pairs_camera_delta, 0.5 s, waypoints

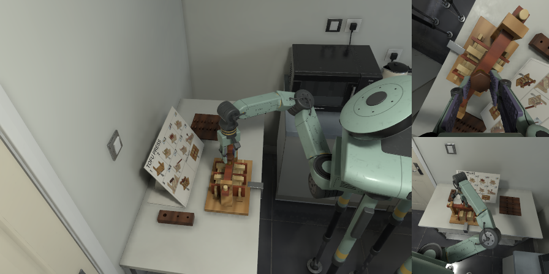R 103 82 1367, 7 72 69, -92 32 -24, 38. Base. Camera 1227, -7 -72 -69

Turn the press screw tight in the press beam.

position x=+0 y=+0 z=+0 rotation rx=-3.6 ry=-38.0 rz=-36.0 grip=+11 | base forward=+0 left=+0 turn_left=+0.0
